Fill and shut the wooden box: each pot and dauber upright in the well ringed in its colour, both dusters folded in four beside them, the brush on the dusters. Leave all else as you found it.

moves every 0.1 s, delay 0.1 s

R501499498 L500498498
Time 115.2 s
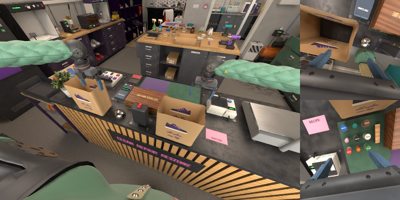C545 R578622381500600500405500532110e668551292 L413603380500600500595500468110e317530299 E519545

R500497498 L500496498
R500492499e497496505 L499492497e500510506
R500485499e497488505 L499485497e500502506
R501479498e497482505 L500479498e499498506
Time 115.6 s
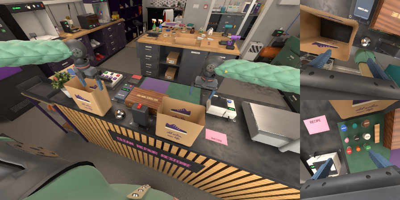C545 R578622381500600500405500532110e668551291 L413603380500600499595500468110e317529299 E519545

R501475498e497481504 L500475497e500497506
R501475499e497482505 L500474498e500497506
R500480499e497485505 L500479498e500501507
R500480499e497484505 L500480498e499501507
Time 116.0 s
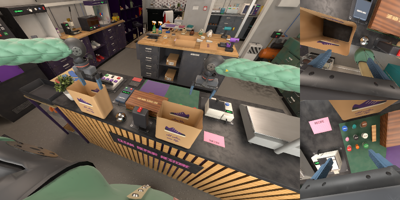C545 R578620381500600500405500532110e668550292 L413601380500600500595500468110e317529299 E519545

R501478499e497482504 L500478498e499497506
R501478498e497482504 L500478498e500496507
R501479498e497483504 L500479497e499497506
R501480498e497483505 L500479497e499499506
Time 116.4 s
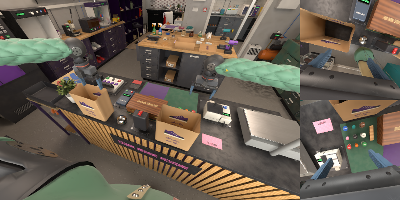C545 R578620380500600500405500532110e668551291 L413602380500600500595500468110e317529299 E519545

R501479498e496482505 L499479497e499499506
R500479499e496482505 L499479498e499499507
R500477499e496480505 L500477498e500496507
R501482498e497484505 L500481497e500500507
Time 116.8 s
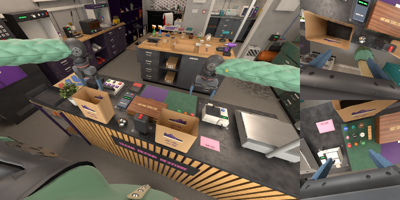C545 R578620381500600500405500532110e668550291 L413602380500600500595500468110e317528298 E519545

R501482498e497486504 L500481497e499502507
R501482499e496484505 L500481498e499499508
R501487499e496487505 L500487498e500503508
hold
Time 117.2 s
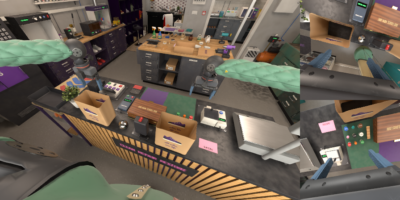C545 R579622381500600500405500532110e668551291 L413603380500600500595500468110e317529299 E519545

R500498498
L500497498
hold
hold
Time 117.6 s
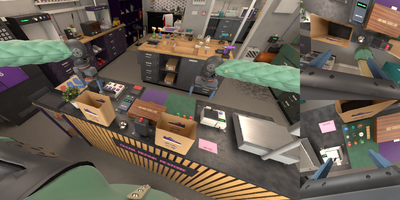C545 R578621380500600500405500532110e668551291 L413603380500600500595500468110e317529298 E519545

hold
B503505500
B509512500
B515520500
B520528500
